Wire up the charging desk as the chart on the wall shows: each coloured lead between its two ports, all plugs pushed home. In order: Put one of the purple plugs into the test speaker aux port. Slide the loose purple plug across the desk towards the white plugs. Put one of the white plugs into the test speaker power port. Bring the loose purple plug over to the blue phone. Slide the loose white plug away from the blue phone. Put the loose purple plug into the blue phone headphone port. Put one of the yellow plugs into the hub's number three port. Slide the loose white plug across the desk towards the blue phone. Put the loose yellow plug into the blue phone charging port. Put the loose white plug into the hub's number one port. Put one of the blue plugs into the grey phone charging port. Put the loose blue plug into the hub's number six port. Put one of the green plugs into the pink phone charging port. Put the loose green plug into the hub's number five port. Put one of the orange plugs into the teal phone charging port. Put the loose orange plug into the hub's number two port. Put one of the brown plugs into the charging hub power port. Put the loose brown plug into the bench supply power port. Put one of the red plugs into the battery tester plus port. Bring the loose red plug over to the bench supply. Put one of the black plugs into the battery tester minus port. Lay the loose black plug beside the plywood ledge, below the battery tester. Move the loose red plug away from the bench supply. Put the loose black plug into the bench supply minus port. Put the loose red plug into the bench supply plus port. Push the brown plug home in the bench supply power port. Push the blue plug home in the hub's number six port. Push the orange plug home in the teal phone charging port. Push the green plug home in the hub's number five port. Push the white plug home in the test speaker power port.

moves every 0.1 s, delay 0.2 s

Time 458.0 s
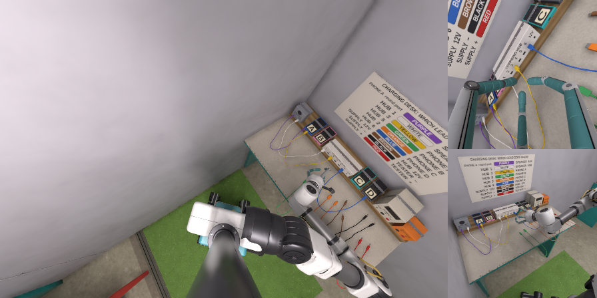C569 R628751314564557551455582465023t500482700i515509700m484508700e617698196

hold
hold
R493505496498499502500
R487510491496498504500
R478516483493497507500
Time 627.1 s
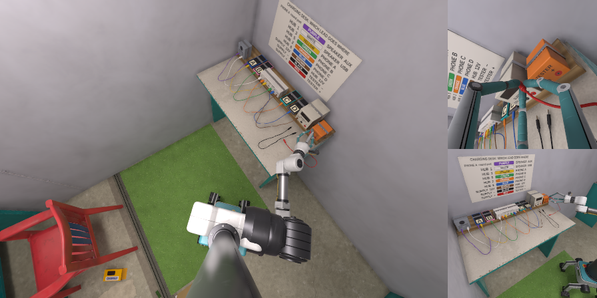C569 R624755374561525575484597481006t500489699i507504699m493505699e551752236

R499539497500523499500
R497537501500516499500
R498531501500509499500
R499520500
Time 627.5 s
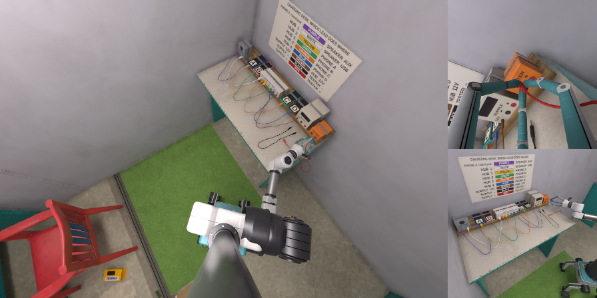C569 R627767369579525556480597486006t500489699i507504699m493505699e539753246

hold
hold
hold
hold
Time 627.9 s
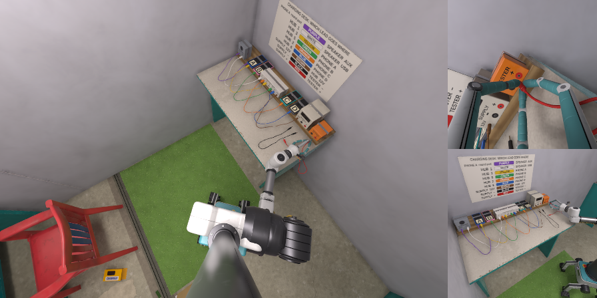C569 R627773369582524551480597487006t500489699i507504699m493505699e539753247

hold
R504501503499504503500
R509501507497508506500
R511501510497509507500
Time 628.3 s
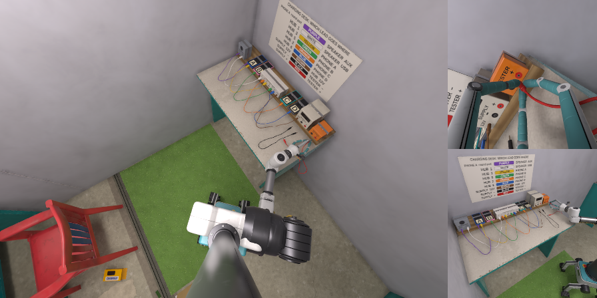C569 R628774369582525551479597487006t500489699i507504699m493505699e539753248

R510502509497507506500
R506501505
R503501502499502502500
R500500500
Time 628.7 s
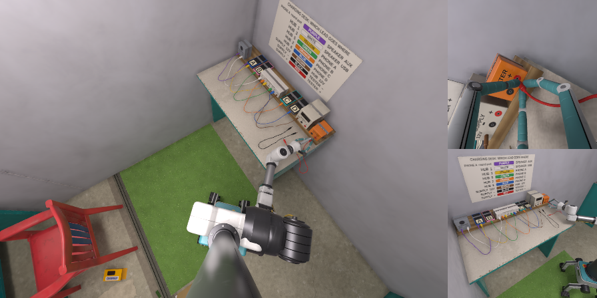C569 R632774372584532543471595486006t500489699i507504699m493505699e537751257

hold
hold
hold
hold
R500500500500501499500t500515495i479489490m520486490
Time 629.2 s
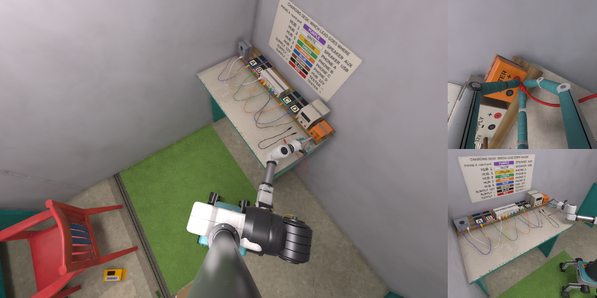C569 R632774372584533542470594486006t500489699i507504699m493505699e537751258

R500500501501502498500i478489489m521486489
R501500501t500516494
R501500501i479488490
R502500501500500499500
R502500501t500513495i483490492m518488491
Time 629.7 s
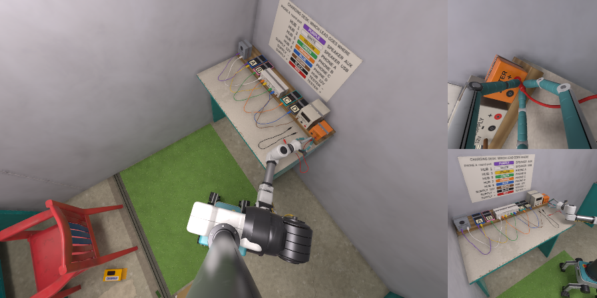C569 R632774372586531541471595487005t500489699i506504698m493504699e538751259

R502500502t500510497i486492494m515490493
R503500502
hold
Rt500513496i483490493m517489492
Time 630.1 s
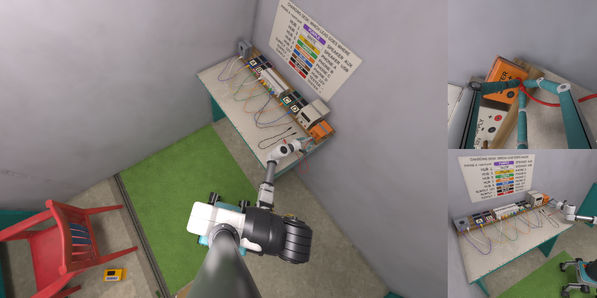C569 R633774373586531541472595487006t500488699i507504699m493504699e539751259

Rt500515495i481489491m519487491
Rt500516494i479488490m521486489
hold
hold
R503500501t500518493i477486488m523485488
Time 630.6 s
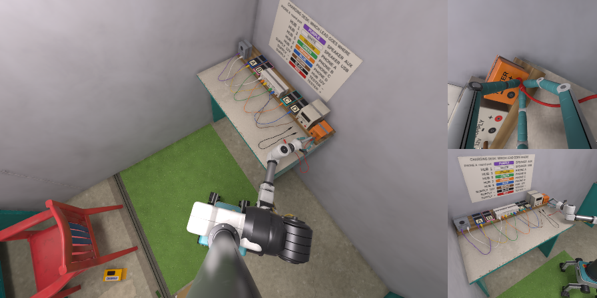C569 R634774373586531541472595487005t500489699i507504699m493504699e539751260

R504500502i476485488m523484488
R506500503
R506501503
R505500502
